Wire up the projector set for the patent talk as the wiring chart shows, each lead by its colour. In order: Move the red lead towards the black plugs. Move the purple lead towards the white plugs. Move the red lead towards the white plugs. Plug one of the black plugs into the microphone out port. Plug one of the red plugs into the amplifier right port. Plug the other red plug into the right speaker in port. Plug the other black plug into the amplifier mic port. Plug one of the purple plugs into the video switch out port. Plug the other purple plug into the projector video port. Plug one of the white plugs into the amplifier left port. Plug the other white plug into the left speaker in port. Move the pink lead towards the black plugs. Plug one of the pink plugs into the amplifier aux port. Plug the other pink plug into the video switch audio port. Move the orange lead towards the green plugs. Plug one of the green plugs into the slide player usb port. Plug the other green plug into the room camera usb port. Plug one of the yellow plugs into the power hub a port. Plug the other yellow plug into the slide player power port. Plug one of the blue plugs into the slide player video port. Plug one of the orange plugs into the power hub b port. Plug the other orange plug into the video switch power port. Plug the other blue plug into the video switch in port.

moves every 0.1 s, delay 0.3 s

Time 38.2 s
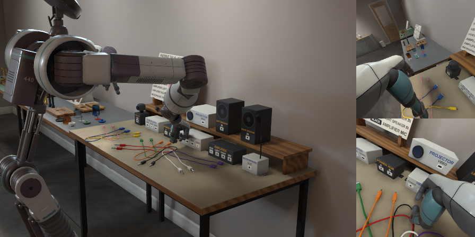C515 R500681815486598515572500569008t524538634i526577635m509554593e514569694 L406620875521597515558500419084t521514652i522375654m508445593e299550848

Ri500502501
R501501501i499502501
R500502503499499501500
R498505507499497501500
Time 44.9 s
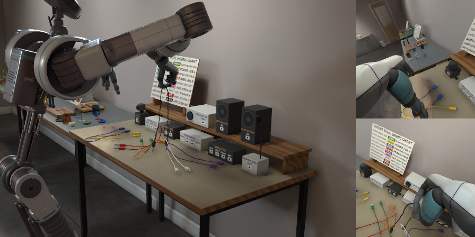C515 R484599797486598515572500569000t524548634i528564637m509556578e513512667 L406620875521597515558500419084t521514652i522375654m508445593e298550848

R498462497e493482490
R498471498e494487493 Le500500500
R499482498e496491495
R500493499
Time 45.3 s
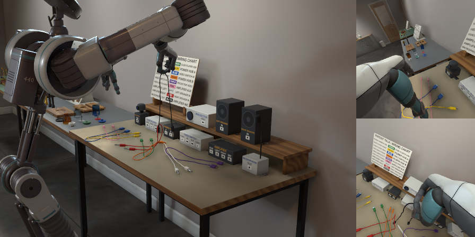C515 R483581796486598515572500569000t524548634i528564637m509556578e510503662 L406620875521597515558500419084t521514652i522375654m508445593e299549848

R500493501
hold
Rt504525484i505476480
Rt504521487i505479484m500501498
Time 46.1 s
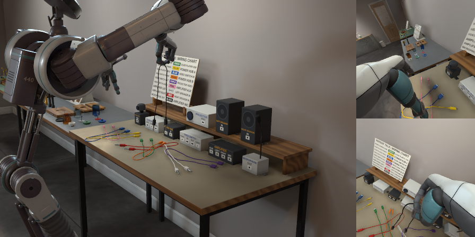C515 R483574795486598515572500569000t524548634i528564637m509557577e509501661 L407620875521597515558500419084t521514652i522375654m508445593e299550848

hold
Rm500500501
hold
hold
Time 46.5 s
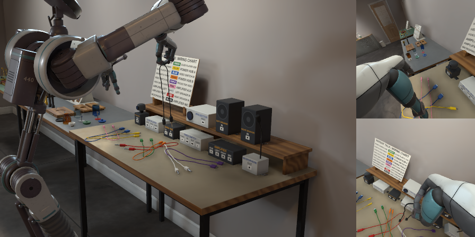C515 R483574795486598515572500569000t524548634i528564637m509556577e509501661 L407620875521597515558500419084t521514652i522375654m508445593e299550848

hold
hold
hold
hold
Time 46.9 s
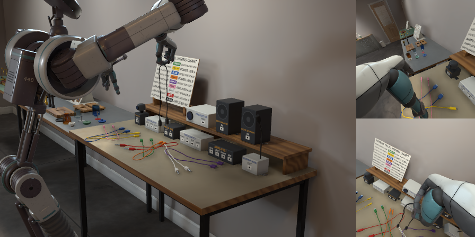C515 R483574795486598515572500569000t524548634i528564637m509556578e509501661 L407620875521597515558500419084t521514652i522375654m508445593e299550848

hold
hold
hold
hold
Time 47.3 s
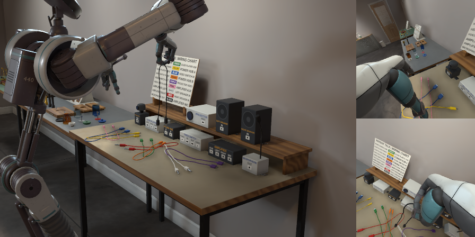C515 R483574795486598515572500569000t524548634i528564637m509556578e509501661 L407620875521597515558500419084t521514652i522375654m508445593e299550848

hold
hold
hold
hold
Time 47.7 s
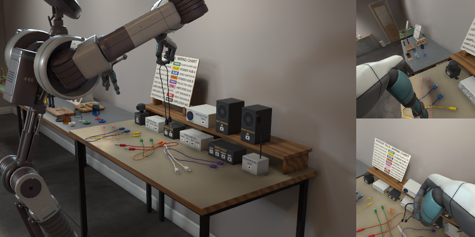C515 R483574795486598515572500569000t524548634i528564637m509556578e509501661 L407620875521597515558500419084t521514652i522375654m508445593e299550848

hold
hold
hold
hold
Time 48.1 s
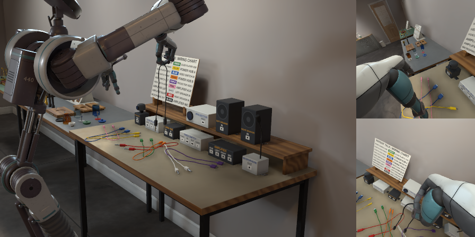C515 R483574795486598515572500569000t524548634i528564637m509556578e509501661 L407620875521597515558500419084t521514652i522375654m508445593e299550848

hold
hold
hold
hold
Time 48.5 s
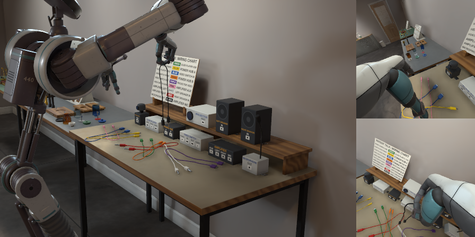C515 R483574795486598515572500569000t524548634i528564637m509556578e509501661 L407620875521597515558500419084t521514652i522375654m508445593e299550848

hold
hold
hold
hold
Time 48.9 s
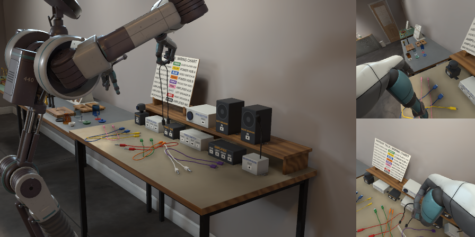C515 R483574795486598515572500569000t524548634i528564637m509556578e509501661 L407620875521597515558500419084t521514652i522375654m508445593e299550848

hold
hold
hold
hold
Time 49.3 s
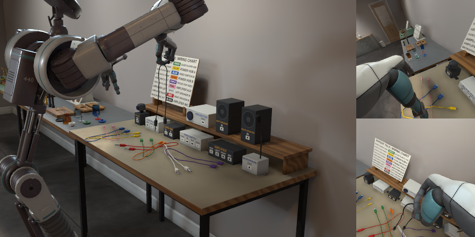C515 R483574795486598515572500569000t524548634i528564637m509556578e509501661 L407620875521597515558500419084t521514652i522375654m508445593e299550848

hold
hold
hold
hold
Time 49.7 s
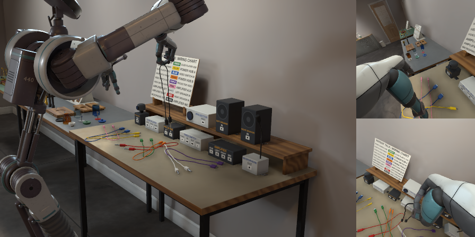C515 R483574795486598515572500569000t524548634i528564637m509556578e509501661 L407620875521597515558500419084t521514652i522375654m508445593e299550848

hold
hold
hold
hold
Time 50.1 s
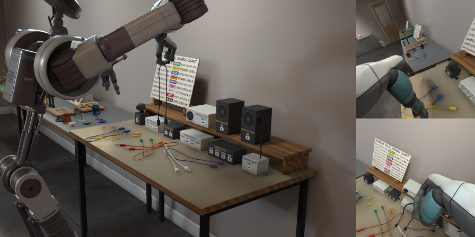C515 R483574795486598515572500569000t524548634i528564637m509556578e509501661 L407620875521597515558500419084t521514652i522375654m508445593e299550848

hold
hold
hold
hold
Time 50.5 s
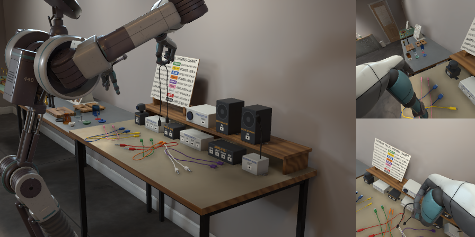C515 R483574795486598515572500569000t524548634i528564637m509556578e509501661 L407620875521597515558500419084t521514652i522375654m508445593e299550848

hold
hold
hold
hold
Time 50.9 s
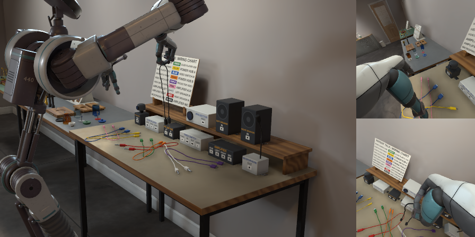C515 R483574795486598515572500569000t524548634i528564637m509556578e509501661 L407620875521597515558500419084t521514652i522375654m508445593e299550848

hold
hold
hold
hold
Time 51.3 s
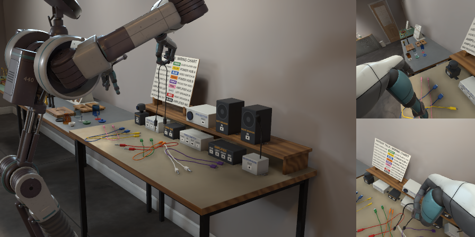C515 R483574795486598515572500569000t524548634i528564637m509556578e509501661 L407620875521597515558500419084t521514652i522375654m508445593e299550848

hold
hold
hold
hold
